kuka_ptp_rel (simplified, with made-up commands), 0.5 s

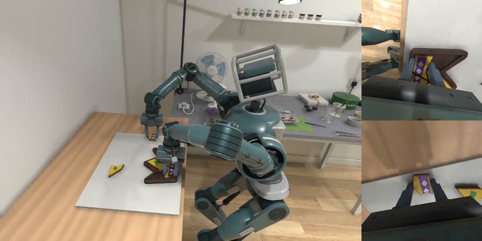R joints 121 29 -124 94 -63 73 -33, 484 -148 30, 0 0 -100, -100 7 0, 46. L joints 136 33 -131 119 -60 64 149, 380 144 38, 0 0 -100, 100 -9 0, 36. Torso joints 268. Base. Camera 383 867 695, -4 -87 -49, -100 2 6

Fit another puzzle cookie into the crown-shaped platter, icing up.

R: PTP_REL {A1 0.77, A2 0.03, A3 0.56, A4 -0.28, A5 0.64, A6 1.10, A7 -0.18}
R: GRIP(41.7)
L: PTP_REL {A1 0.50, A2 0.22, A3 0.44, A4 -0.32, A5 0.68, A6 0.82, A7 -0.42}
L: GRIP(51.3)
